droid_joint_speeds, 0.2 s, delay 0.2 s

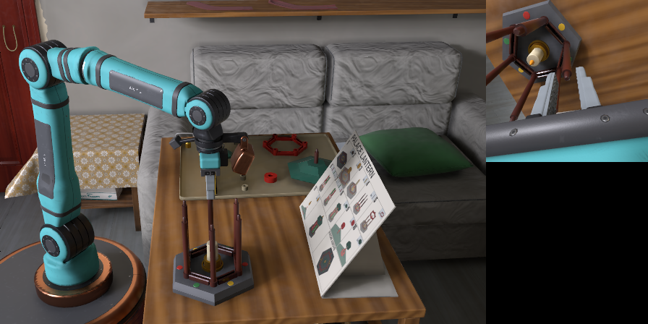R joints 20 -1 98 0 83 -36, 614 -195 211, 0 0 -100, -29 96 0, 26. Base. Camera 944 -1379 931, -18 87 -46, 98 21 0

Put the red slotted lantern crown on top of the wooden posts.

[-0.27, -0.03, -0.06, 0.00, 0.09, 0.27, 0.76, 0.000, 0.000, 0.00]
